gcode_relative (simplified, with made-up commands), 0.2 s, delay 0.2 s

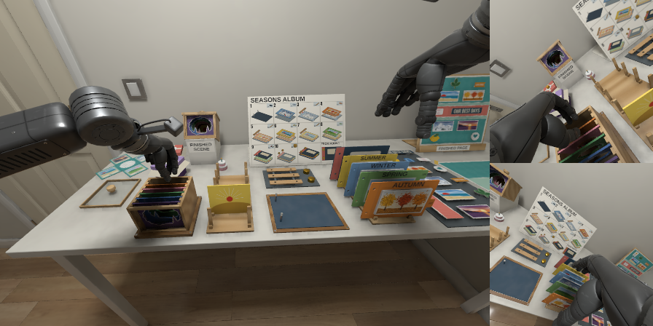R 530 -241 307, 0 0 -100, 100 0 0, 96, tips 15 -12 123, 21 106 124, 4 106 125, -13 107 122, -28 104 102. L 535 266 146, 3 0 -100, -99 -12 -3, 12, tips 15 -33 125, 24 -61 125, 7 -61 125, -10 -42 59, -22 -41 53. Base. Camera 183 12 417, 84 11 -54, 11 -99 -2

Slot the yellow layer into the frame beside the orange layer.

T1 G91 G1 X0.4 Y-0.8 Z-0.4
T2 G91 G1 X4.7 Y-48.8 Z0.2 A-0.2 B2.8 C0.4 S14.5
T2 M100 (middle) -1.0 0.2 -0.1
T2 M100 (ring) 0.1 0.1 1.7
T2 M100 (little) 0.5 0.6 1.6
